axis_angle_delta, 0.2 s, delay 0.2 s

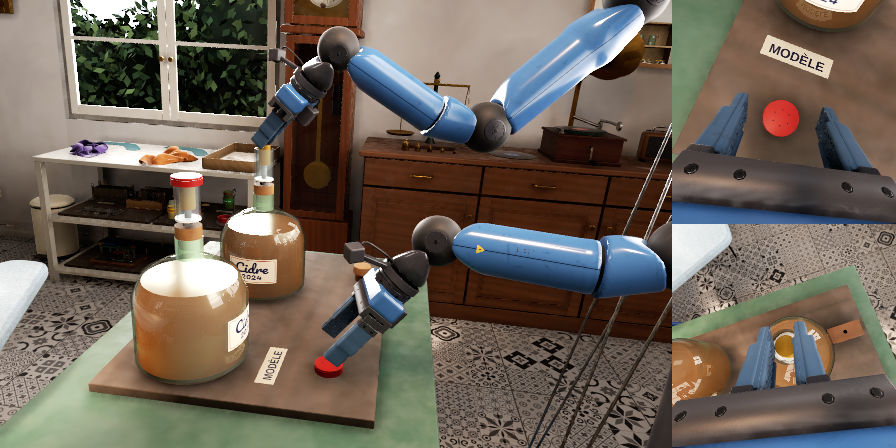R 757 -105 329, 63 -12 -77, -18 -98 0, 22. L 573 174 67, 64 11 -76, 17 -99 0, 71. Base. Camera 517 861 483, 9 -95 -31, -99 -11 5

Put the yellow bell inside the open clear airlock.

right position: 0.0 0.0 0.0; gripper: 3.6
left position: 0.0 0.0 0.0
base: 0.0 0.0 0.0
